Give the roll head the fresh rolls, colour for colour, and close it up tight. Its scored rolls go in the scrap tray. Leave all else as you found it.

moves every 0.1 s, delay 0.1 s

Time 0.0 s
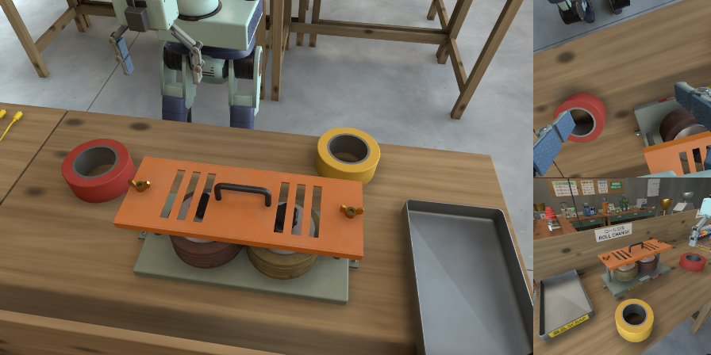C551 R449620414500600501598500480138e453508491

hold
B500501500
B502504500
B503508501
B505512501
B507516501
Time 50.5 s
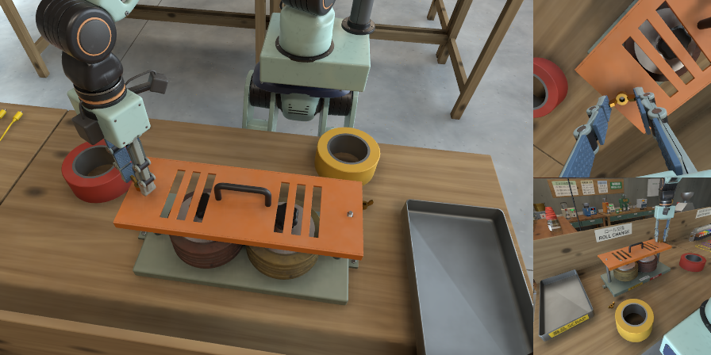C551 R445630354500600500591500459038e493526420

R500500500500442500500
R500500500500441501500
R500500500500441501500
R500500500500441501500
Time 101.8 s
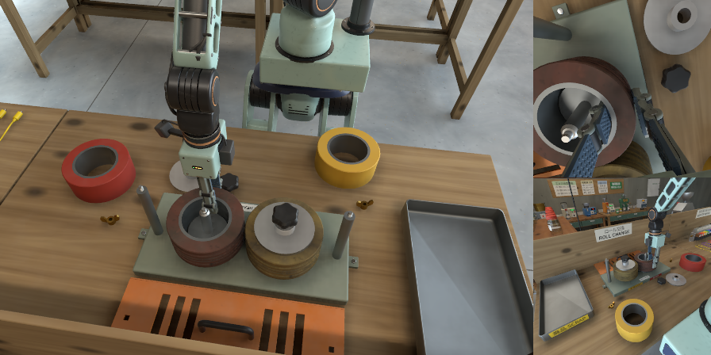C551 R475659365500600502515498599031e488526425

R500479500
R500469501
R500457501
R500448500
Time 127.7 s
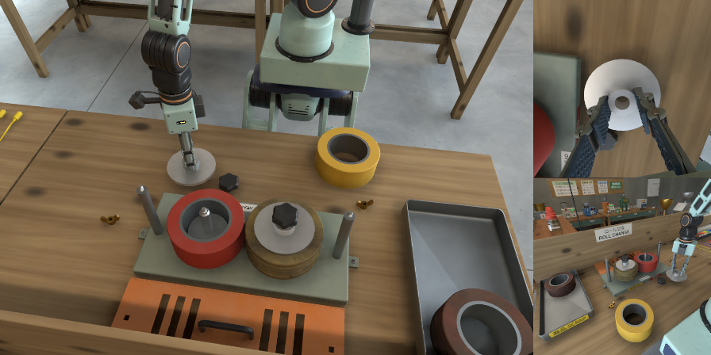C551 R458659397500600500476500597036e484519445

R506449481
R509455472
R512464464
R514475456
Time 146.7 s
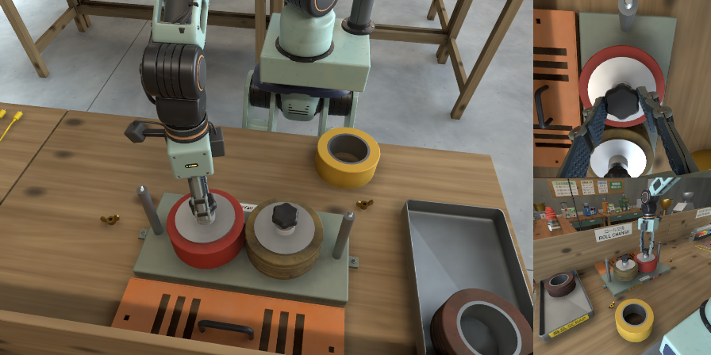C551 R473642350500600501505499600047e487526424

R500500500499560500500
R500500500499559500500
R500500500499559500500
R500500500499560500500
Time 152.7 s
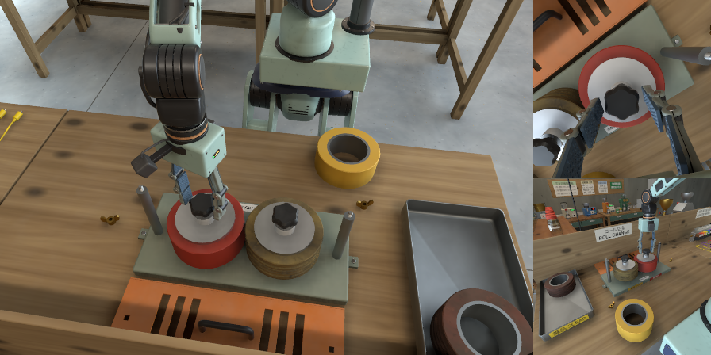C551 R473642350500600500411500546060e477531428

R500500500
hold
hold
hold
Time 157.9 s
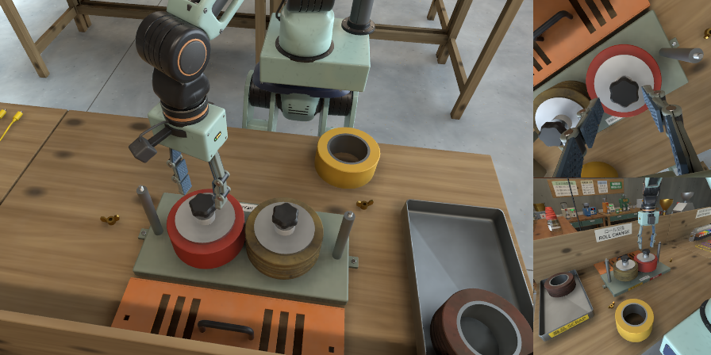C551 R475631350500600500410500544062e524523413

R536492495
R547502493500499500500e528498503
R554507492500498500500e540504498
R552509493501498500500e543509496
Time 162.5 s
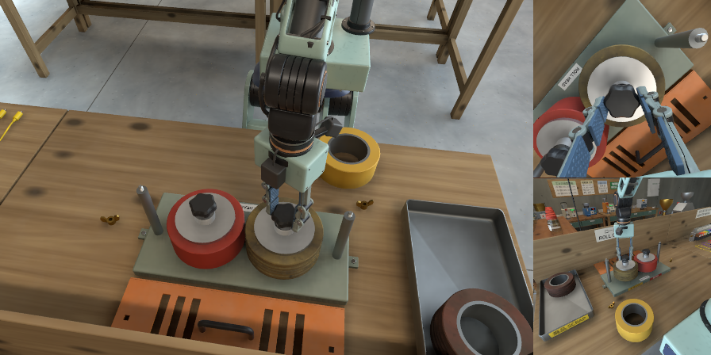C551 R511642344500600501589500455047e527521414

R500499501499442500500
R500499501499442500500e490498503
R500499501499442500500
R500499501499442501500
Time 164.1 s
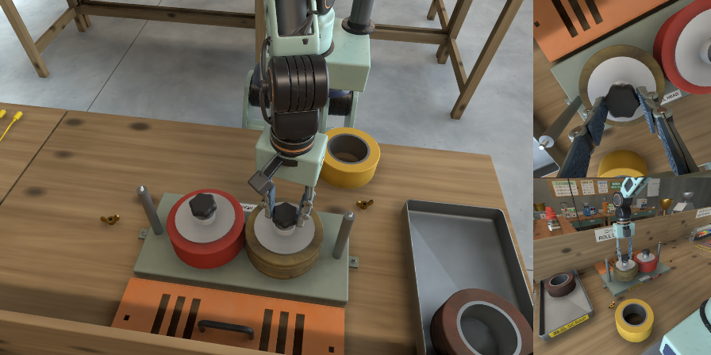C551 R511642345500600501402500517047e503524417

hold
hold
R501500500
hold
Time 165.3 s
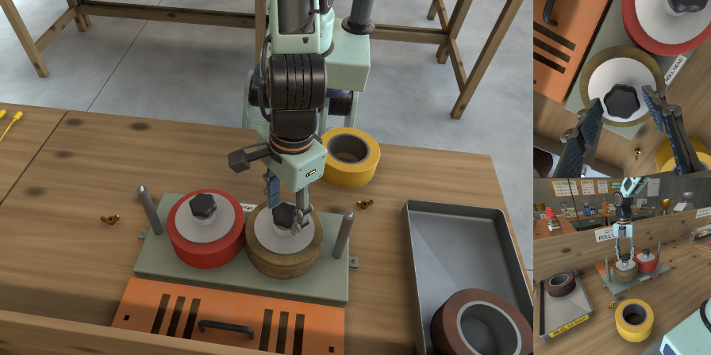C551 R511642344500600500461500592062e511521417

R500500500500559499500
R500500500500560499500
R500500500500560500500
R500500500500559500500
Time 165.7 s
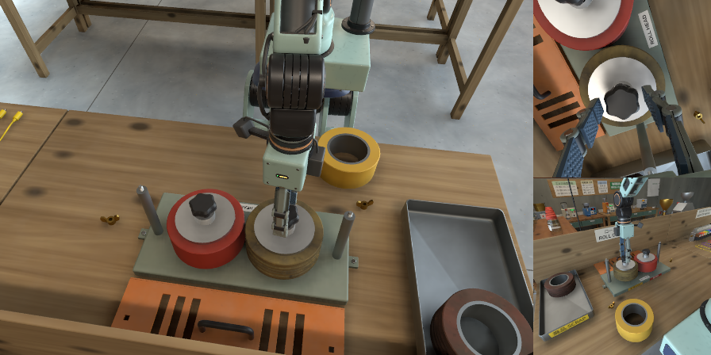C551 R511642344500600500548500588062e517521416

R500500500500559499500e518500498
R500500500500559499500
R501500500501560500500
R500500500501559500500
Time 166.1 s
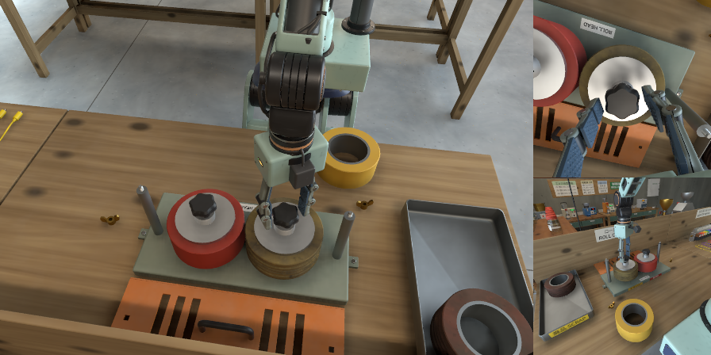C551 R511642344500600500598500518062e524521415

R500500500500559500500
R500500500500560499500
R500500500500560499500
R500500500500560500500
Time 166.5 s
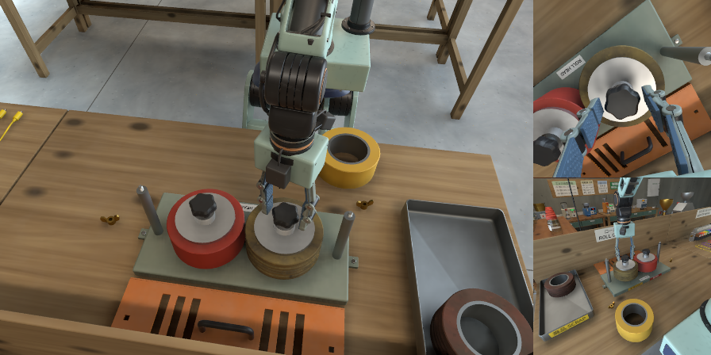C551 R511642344500600500575500434062e530522414

R500500500500560500500
R500501500500559500500
R500501500500559500500
R500500500500560499500
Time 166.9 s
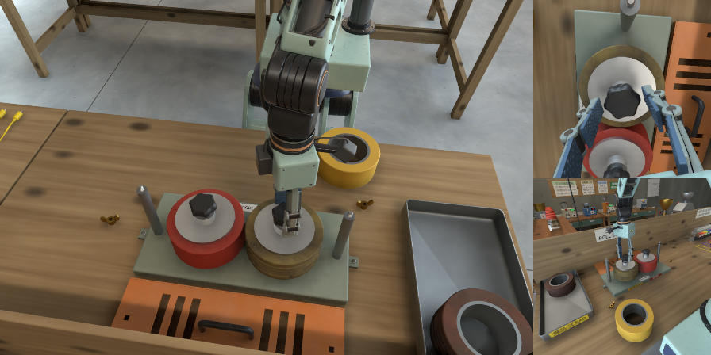C551 R511642344500600500495500400062e537523413

R500500500500559499500
R500500500500559500500
R501500500500559500500
R500500501500559500500
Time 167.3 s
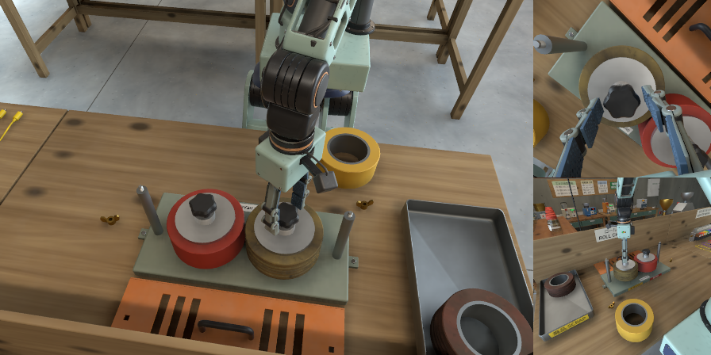C551 R511642344500600500419500441062e544525412

R499500500500560499500e522510495
R500501500500555499500
R501501499500535500500
R500500500500512500474
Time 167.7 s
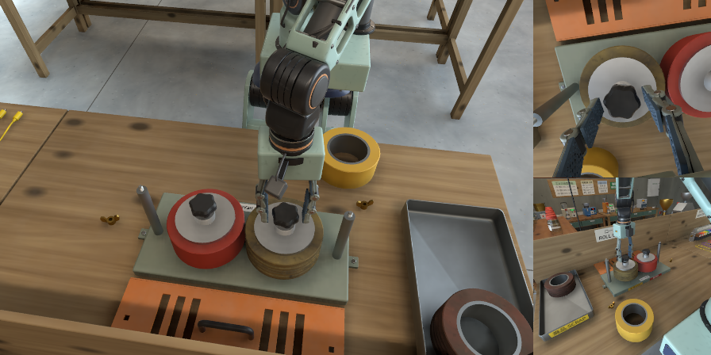C551 R511642344500600500401500512062e552529410

hold
hold
hold
hold
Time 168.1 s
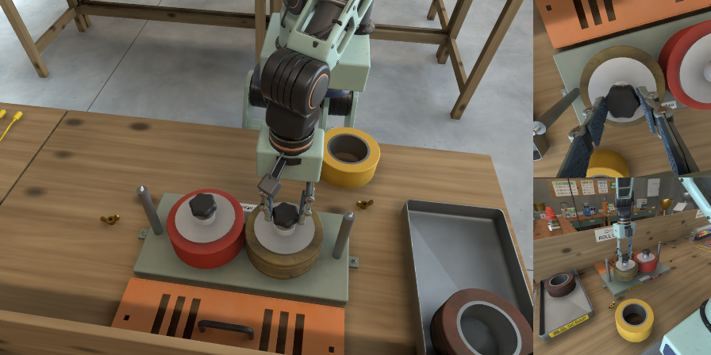C551 R511642344500600499401500513047e552529410

hold
hold
hold
R500500500500475501500
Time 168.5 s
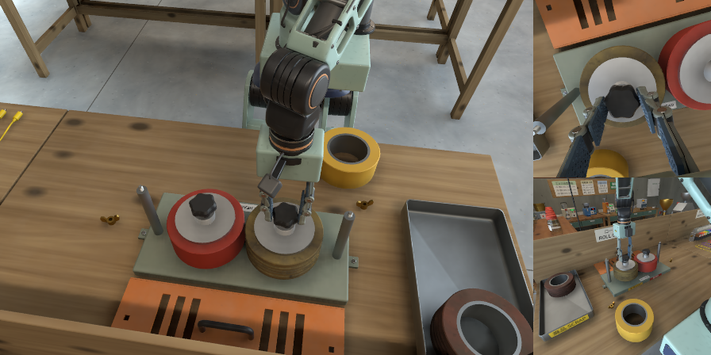C551 R511642344500600499401500513047e552529410

R500500500500450501500
R500500500500441501500
R500500500500440501500
R500500500500440501500
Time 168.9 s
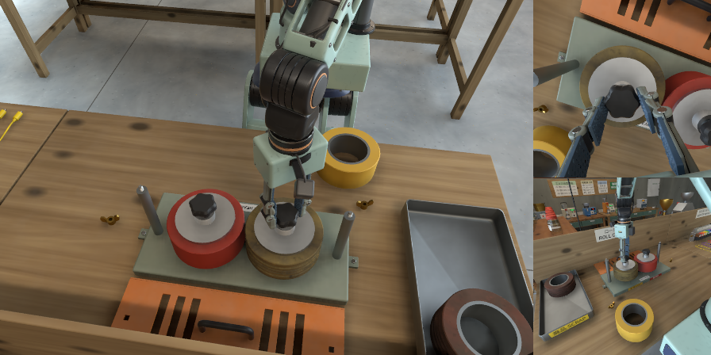C551 R511642344501600500422501437047e544526411

R500500500499440501500
R500500500499440501500
R500500500499441501500
R500500500498441501500
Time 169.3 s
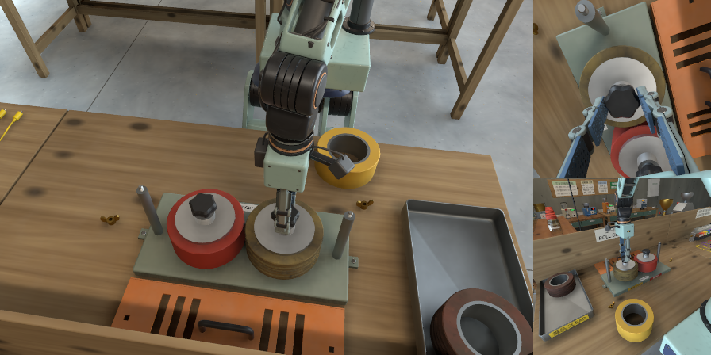C551 R511642344501600501501501400047e536523412

R500500500498441501500
R500500500498440501500
R500500500498440500500
R500500500498441500500
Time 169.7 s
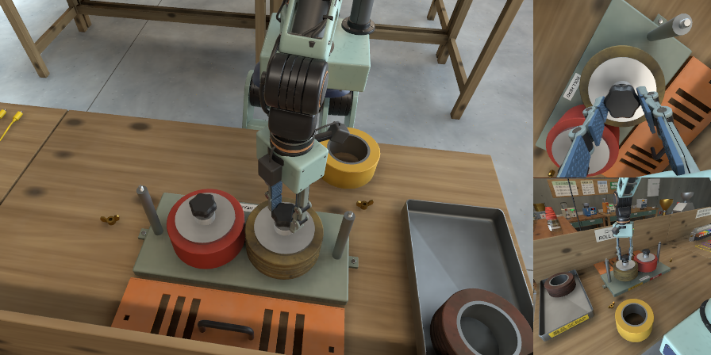C551 R511642344500600501578501438047e530522414

R500500500498440500500
R500500500499440500500
R500500500499440500500
R500500500499440500500
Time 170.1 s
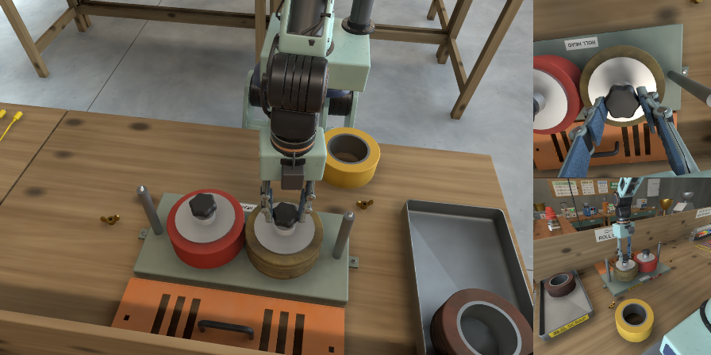C551 R511642344499600501597500523047e523521415

R500500500499440500500
R500500500499441500500
R500500500499441500500
R500500500500440500500
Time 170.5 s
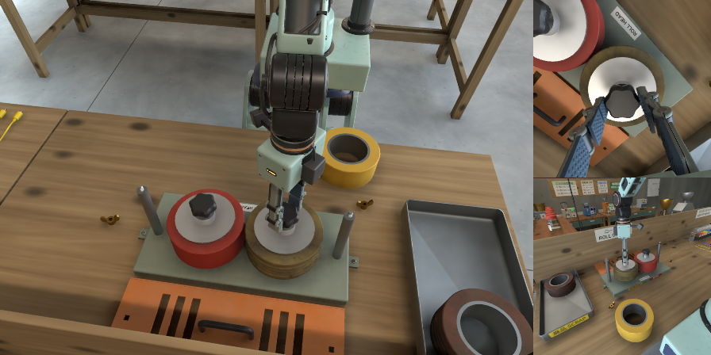C551 R511642344500600500543500590047e517521416

R500500500500440500500
R500500500500440500500e488501502
R500500500500440500500
R500500500500440500500
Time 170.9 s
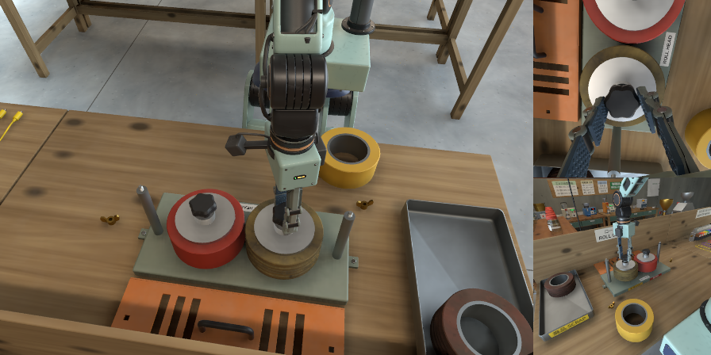C551 R511641344500600500456500590047e511522417

R500500500500441500500
R500500500500441500500
R500500500500444501500
R500500500499465501500
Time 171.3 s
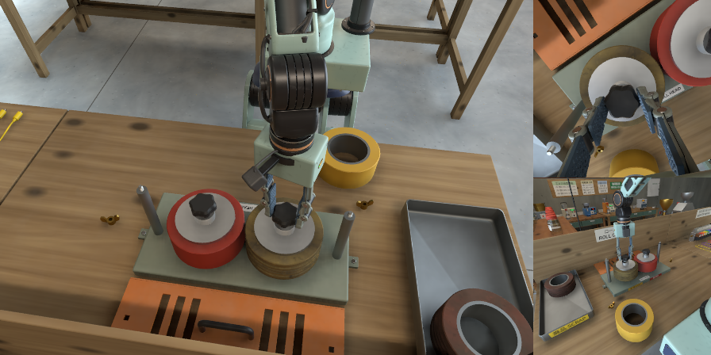C551 R511641344500600500403500524047e504523417

R500500500499487500515
hold
hold
hold
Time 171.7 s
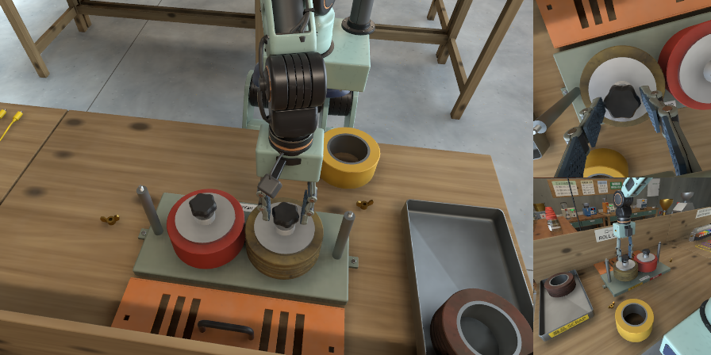C551 R511641344501600500401501513062e503523418

hold
hold
R500500500500525500500
R500500500501550500500
R501500500500559500500
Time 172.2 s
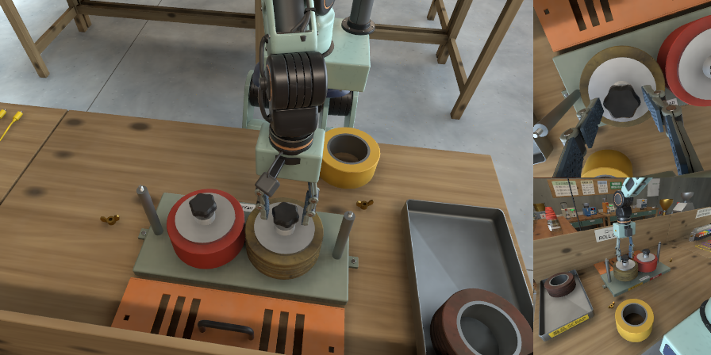C551 R511641344500600500407500538062e506523417

R500500500500559500500
R500499500500560500500
R500499500500560499500
R500500500500559499500
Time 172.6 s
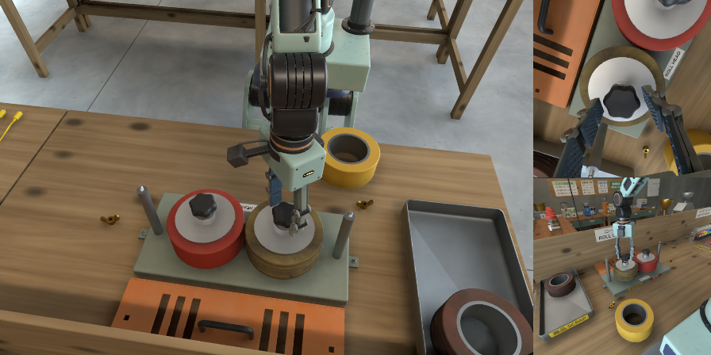C551 R511641344500600500472500596062e513521417

R499500500500559500500
R500500499500560500500
R500500500500560500500
R500500500500560499500
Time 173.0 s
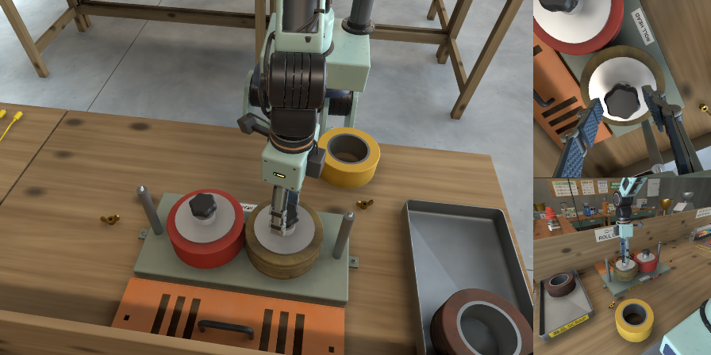C551 R511641344500600500557500582062e519521416

R500500500500560499500
R500500500500559500500e518501497
R500500500501560500500
R501500500500559499500
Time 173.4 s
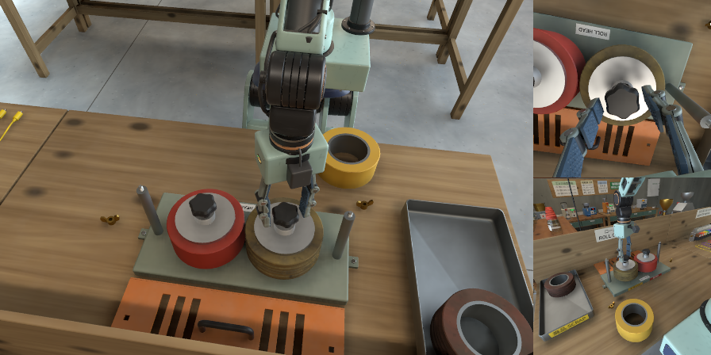C551 R511641344500600500600500507062e526521415

R500500500500560499500
R500500501500560500500
R500501500500559500500
R500501500500559499500
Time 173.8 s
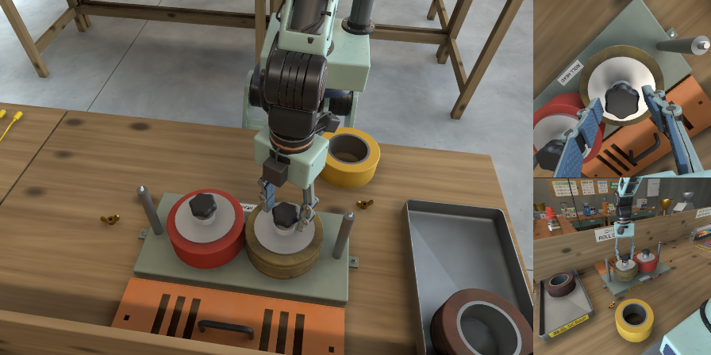C551 R511641344500600500567500426062e532522414

R500500500500560499500
R500500500500559500500
R500500500500560500500
R500500500500560499500
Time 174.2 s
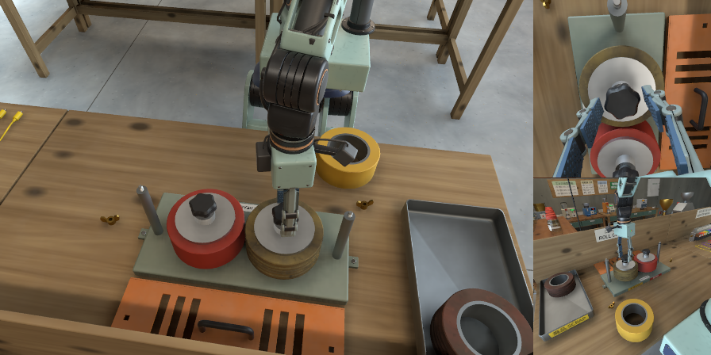C551 R511641344500600500485500401062e538523413

R500500500500560499500e520507496
R500500500500559500500
R501501500500560500500
R500501501500560500500
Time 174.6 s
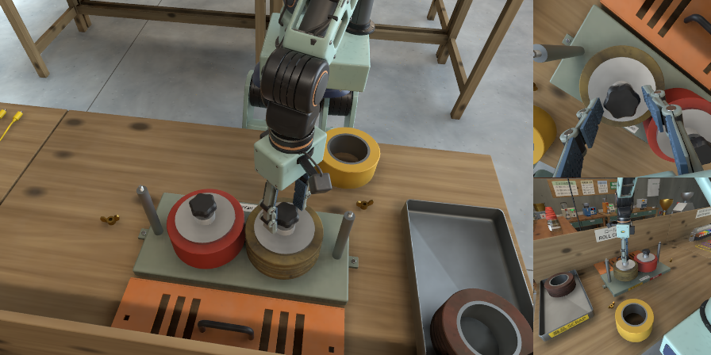C551 R511641344500600500413500450062e547526411

R499500501501556499500
R500500500500534500500
R500500499500512500474
R500500500
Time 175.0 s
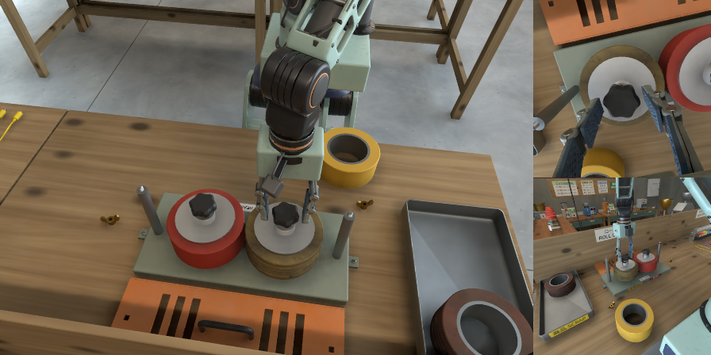C551 R511641344500600500401500513062e551529410

hold
hold
hold
hold
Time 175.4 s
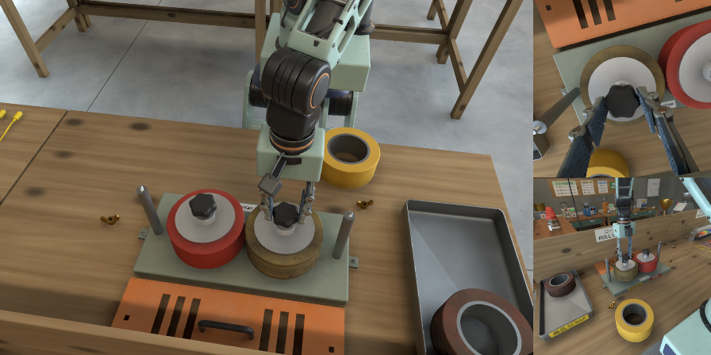C551 R511641344500600500401500514047e551529410

hold
hold
R500500500500475500500
R500500500500450501500
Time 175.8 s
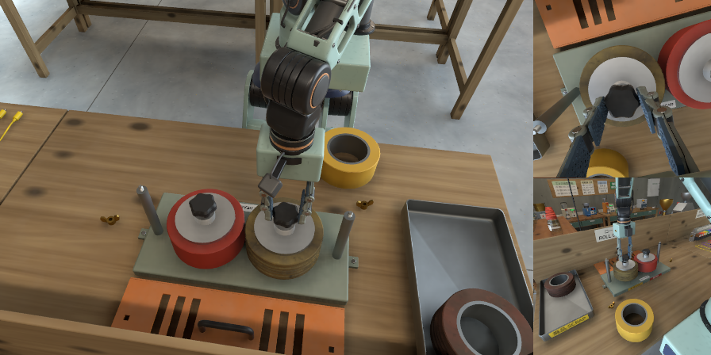C551 R511641344500600500400500509047e550528410

R500500500500440501500
R500500500500440501500
R500500500500440501500
R500500500499440501500
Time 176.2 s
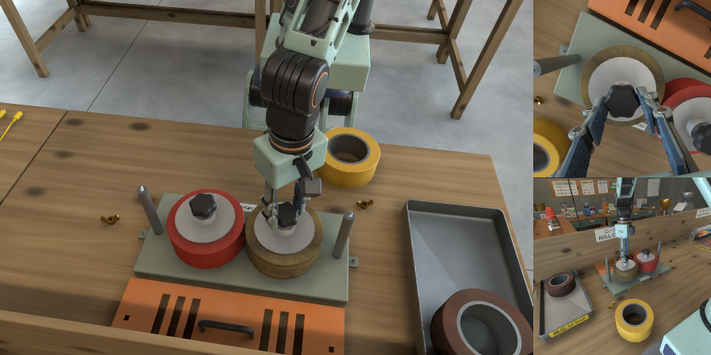C551 R511641344500600500430501429047e542525412

R500500500499441501500
R500500500499441501500
R500500500499441501500
R500500500499440500500
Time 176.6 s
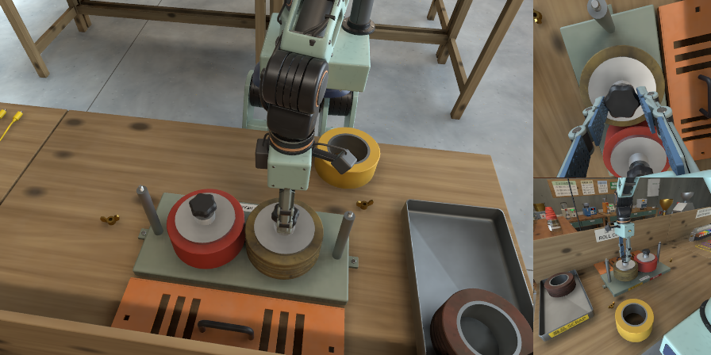C551 R511641344500600501511501401047e534523413

R500500500499440500500
R500500500499441500500
R500500500499441500500
R500500500499440500500
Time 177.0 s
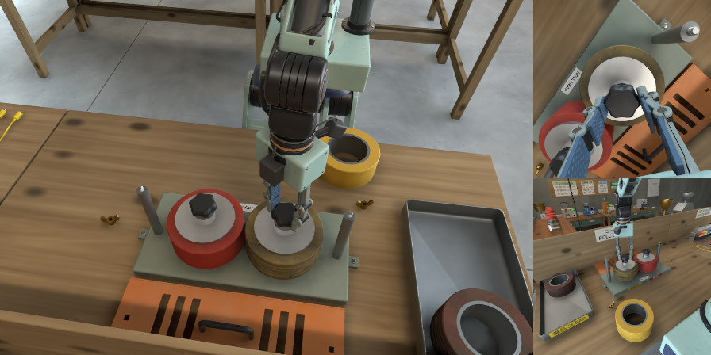C551 R511641344500600501585501448047e528521415

R500500500499441500500
R500500500499440500500
R500500500499441500500
R500500500499440500500
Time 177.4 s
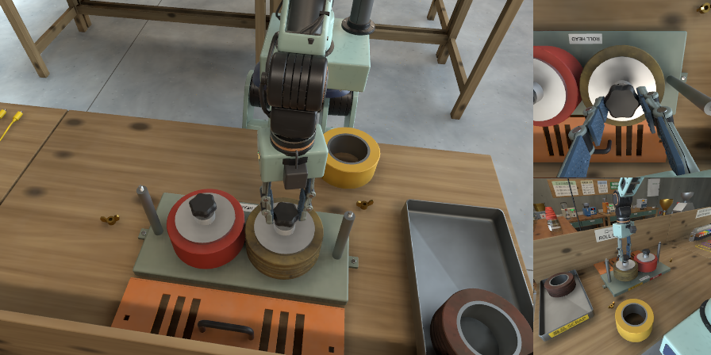C551 R511641344500600501594500533047e521521416

R500500500499440500500e489499503
R500500500499440500500
R500500500499441500500
R500500500499441500500
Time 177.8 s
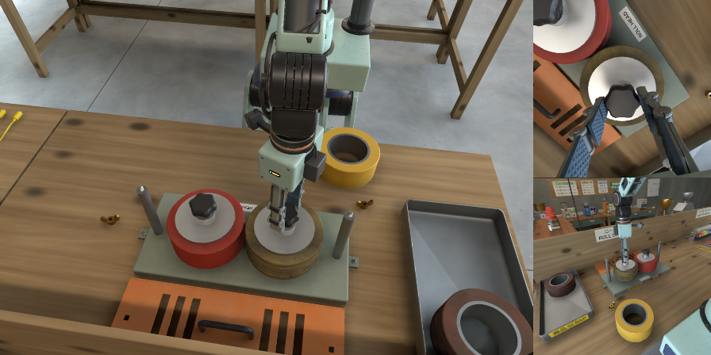C551 R511641344500600500533500595047e516521416

R500500500499441500500
R500500500499440500500
R500500500499440500500
R500500500499441500500
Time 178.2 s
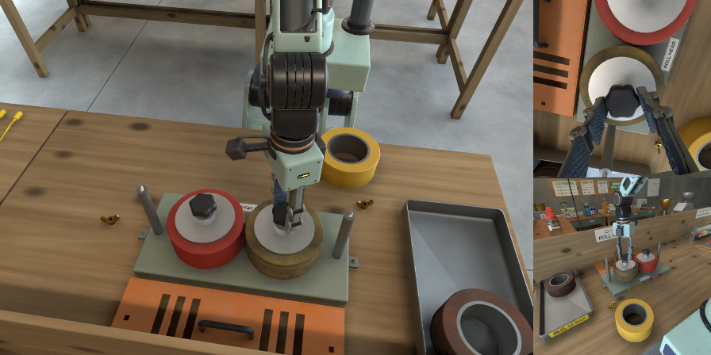C551 R511641344500600500446500584047e509522417

R500500500499441500500
R500500499499445500500
R500499499499465500500
R500499500500487500500
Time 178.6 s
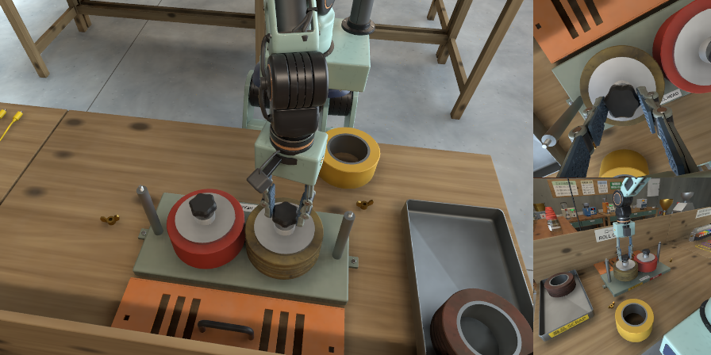C551 R511641344500600500402500518047e503523418

R500498500
R500497500
R500495500
R500495500
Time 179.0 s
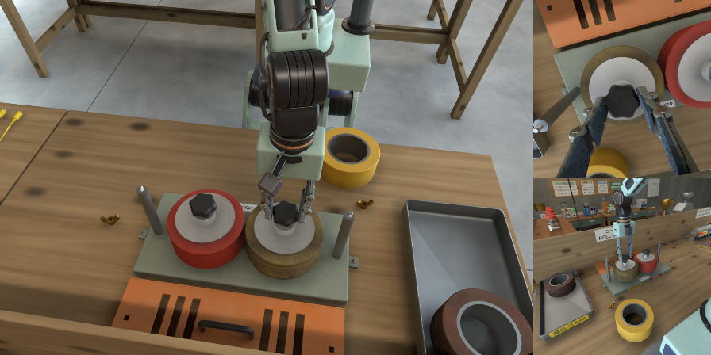C551 R511640344500600500401500513047e503523418

R500497500
hold
hold
R500490501
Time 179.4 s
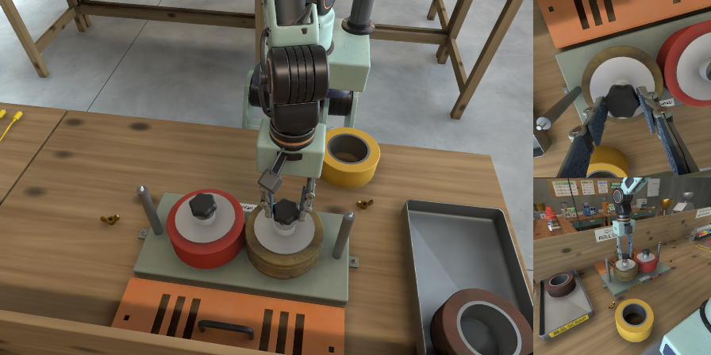C551 R511639344500600500401500513047e503523419

R501482503
R502482509
R504489516500501500500
R507501527500502500500
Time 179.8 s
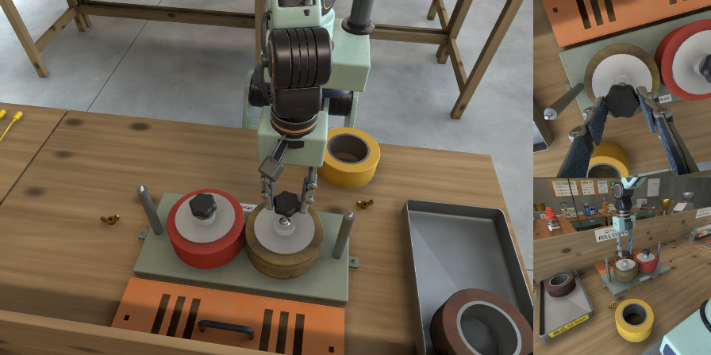C551 R512633347500600500401500514047e506519424

R508513537500503500500
R510523544500504500500
R511529547501505500500
R510536543501505500500
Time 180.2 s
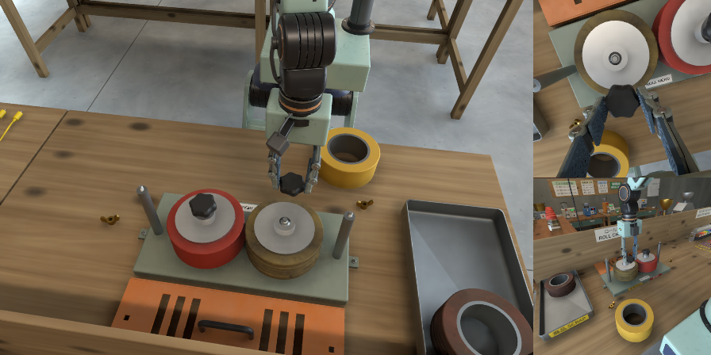C551 R516639363500600499402500519047e510514433

R508542538501505500500
R506545529500505500500
R505547521500504500500
R503541512500503500500
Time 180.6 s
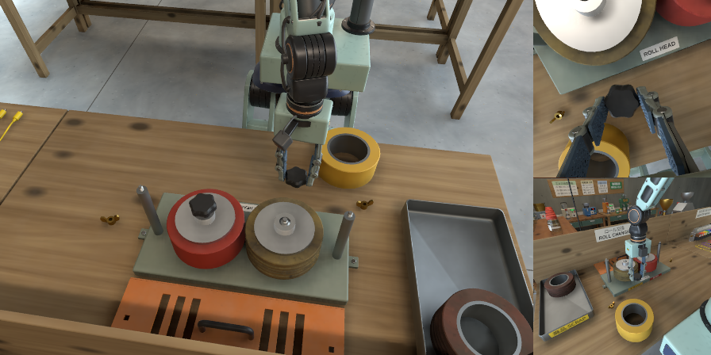C551 R519658378500600500404500526047e509517426

R502534506e504514472
R501523502500501500500e505511479
R500515501
R500510500
